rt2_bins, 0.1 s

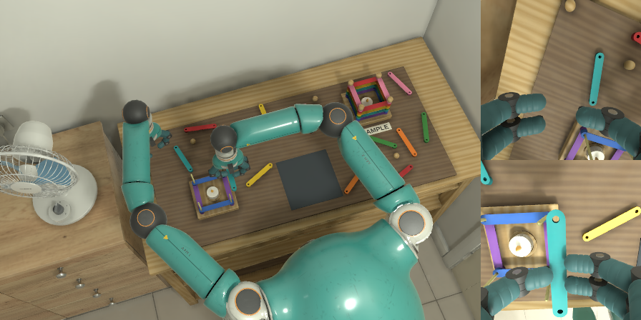R 487 92 135, 0 0 -100, -18 -98 -1, 10, tips 0 -16 129, 12 11 130, -12 11 131. L 662 272 150, 0 0 -100, 12 -99 0, 27, tips 0 22 130, 12 -21 131, -12 -21 131. Base. Camera -129 252 1585, 40 -13 -91, -44 -90 -7

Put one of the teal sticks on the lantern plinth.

0 127 131 126 127 127 129 255 128 128 128 128 128 128 128 128 128 128 128 128 128 128 128 202 128 128 128 128 128 128 128 128 128 128 128 128
